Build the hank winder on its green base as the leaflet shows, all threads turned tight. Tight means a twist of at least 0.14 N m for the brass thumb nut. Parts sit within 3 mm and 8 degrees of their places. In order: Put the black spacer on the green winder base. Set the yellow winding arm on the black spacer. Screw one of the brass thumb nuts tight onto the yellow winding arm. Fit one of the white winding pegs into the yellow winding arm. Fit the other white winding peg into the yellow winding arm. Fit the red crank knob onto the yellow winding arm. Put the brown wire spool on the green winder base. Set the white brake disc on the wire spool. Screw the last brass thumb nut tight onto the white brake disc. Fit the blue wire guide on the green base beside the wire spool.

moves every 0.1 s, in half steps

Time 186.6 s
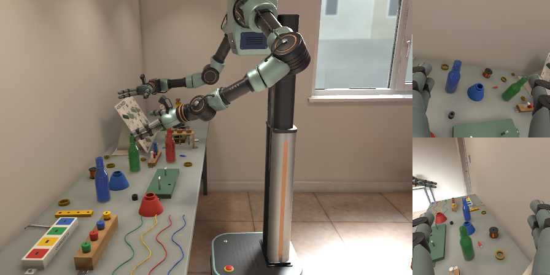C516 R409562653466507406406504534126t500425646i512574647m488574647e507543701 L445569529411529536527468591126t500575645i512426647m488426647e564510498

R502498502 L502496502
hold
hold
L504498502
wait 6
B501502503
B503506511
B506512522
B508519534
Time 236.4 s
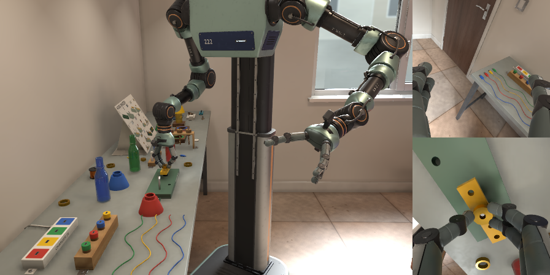C516 R454626576497600502416497554017t500483645i512516646m488518646e496542638 L551569435420529447440468573126t500575645i512426647m488426647e643510515

R496500500500612500500
R496500500500612500500
R496500500500614500500
R496500500500612502500
R496500502500602502500
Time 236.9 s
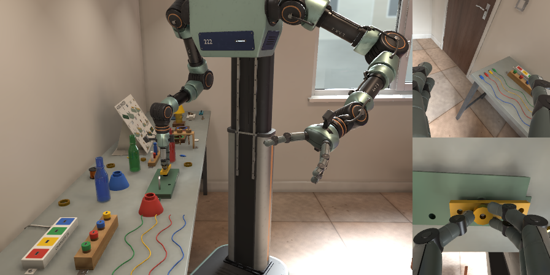C516 R454626576500600504495496600017t500483645i512516646m488518646e494543638 L551569435420529447440468573126t500575645i512426647m488426647e643510515

R496500502500560500500
R498500500500520500500
hold
hold
Rt500512496i500492498m500491497
R498498502500498500500t500503499i500498499m500497499
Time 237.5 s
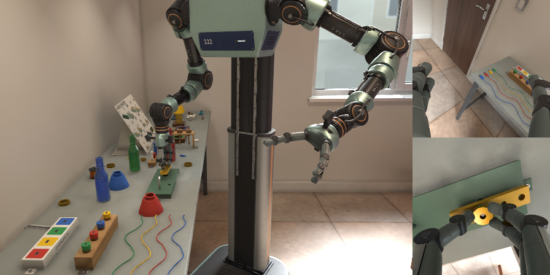C516 R454626576501600503532496595017t500483645i512517646m488518646e493543638 L551569435420529447440468573126t500575645i512426647m488426647e643510515

R498498502500496500500t500499500i500501500m500501500
R498498502500486498500t500498500i500502500m500502500
R500498502500448498500t500497500i500503500m500503500
R500498502500408500500t500496500i500504500m500504500
R502498502500390500500
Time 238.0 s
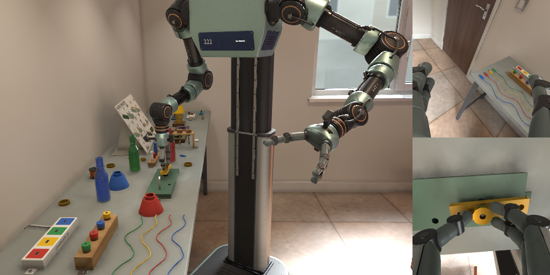C516 R454626576500600504495496600025t500479646i512520646m488522646e494543638 L551569435420529447440468573126t500575645i512426647m488426647e643510515

R502498502500384500500m500502500
R500500502500386500500t500498500i500502500
R500500502500386500500
R500500504500386500500
R500500504500386498500
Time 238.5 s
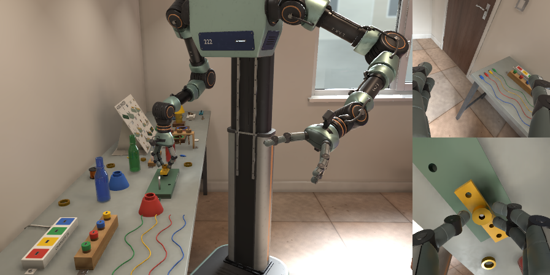C516 R454626576497600502415496553030t500476646i512523647m488523647e497542638 L551569435420529447440468573126t500575645i512426647m488426647e643510515

R500500504500384498500
R498500502500384500500
R498500502500386500500
R498498504500382500500
R498498504500384500500
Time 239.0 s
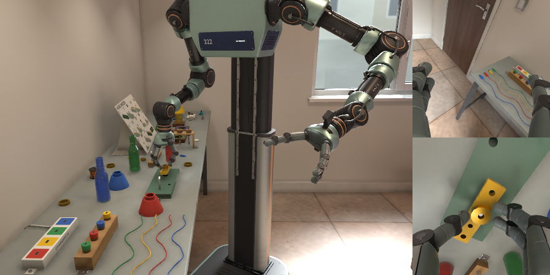C516 R454626577496600499413496451031t500475646i512523647m488523647e496541641 L551569435420529447440468573126t500575645i512426647m488426647e643510515

R498500502500388498500
R498500502500386498500
R496500502500384500500
R498500502500384500500
R498500500500388500500
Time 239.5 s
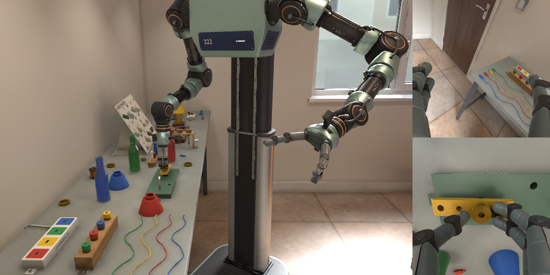C516 R454626577500600497510497401031t500475646i512523647m488523647e493540643 L551569435420529447440468573126t500575645i512426647m488426647e643510515

R498498500500384500500
R498498500500386500500
R498500500500384498500
R498500500500384498500
R498500500500384500500
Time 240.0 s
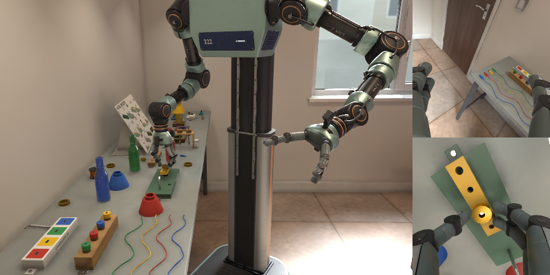C516 R454626577504600498593496462031t500475646i512523647m488523647e490541642 L551569435420529447440468573126t500575645i512426647m488426647e643510515

R498500500500388500500
R500500500500386500500
R500498500500386500500
R500498500500386500500
R500500500500420500500
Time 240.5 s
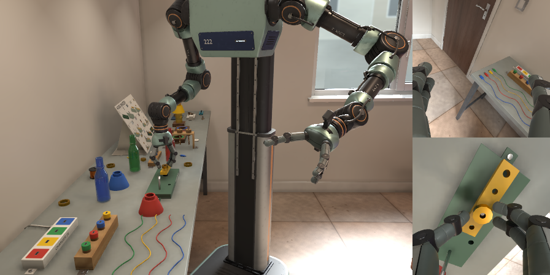C516 R454626576503600502579496561031t500475646i512523647m488523647e491543639 L551569435420529447440468573126t500575645i512426647m488426647e643510515

R500500500500462500500
hold
hold
Rt500502500i500498500m500498500
R498500502500502500500t500505500i500495500m500495500
R500502502500504500500t500505500
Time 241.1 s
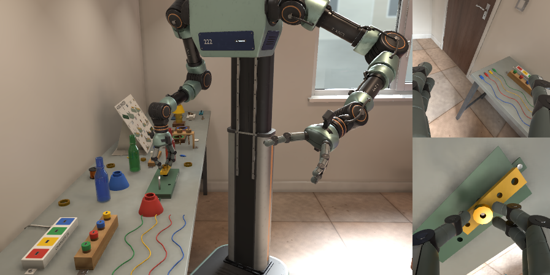C516 R454626576503600503568496573027t500477646i512522647m488522647e492543639 L551569435420529447440468573126t500575645i512426647m488426647e643510515

Rt500505500i500495500m500495500
R500500502498506500500t500505500i500498500m500495500
R498500502498510500500t500501500i500501500m500495500
R498500502500518500500t500503499i500497499m500498499
R498502502500532500500t500509496i500492497m500494497
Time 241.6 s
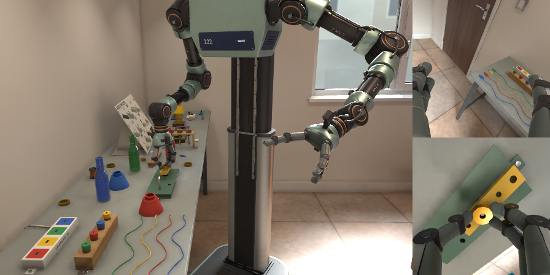C516 R454626576503600502574497567021t500480646i512520647m488518647e492543639 L551569435420529447440468573126t500575645i512426647m488426647e643510515

R498502502500564500500t500511496i500491497m500493497
R498500502500594500500t500513495i500490497m500491497
R498500502500610500500
R500500502500614500500
R500500502498614500500t500511496
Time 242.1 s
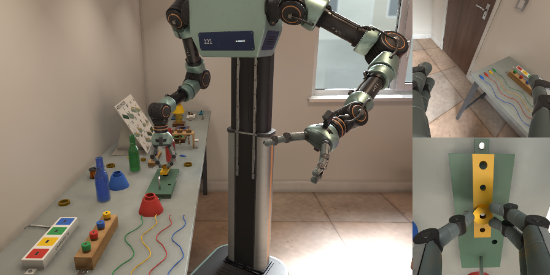C516 R453626577503600500600497501018t500482645i512518646m488517646e491542641 L551569435420529447440468573126t500575645i512426647m488426647e643510515

R500500502498610500500t500513495i500489497m500490497
R500500502500614500500t500516494i500487496m500489496
R500500500500618500500t500513495i500490497m500491497
R500500500500620500500t500512495i500491497m500492497
R500500500500618500500t500513495i500490497
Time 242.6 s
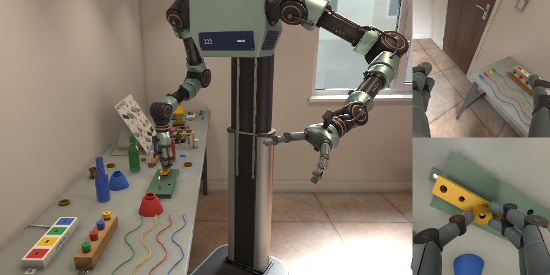C516 R454626577501600497540497408018t500482645i512518646m488516646e492541643 L551569435420529447440468573126t500575645i512426647m488426647e643510515

R500500500498618500500t500515494i500489496m500490497
R500500498498620500500t500517493i500487496m500489496
R500500498500618500500
R500500498500616500500
R500500498500618500500
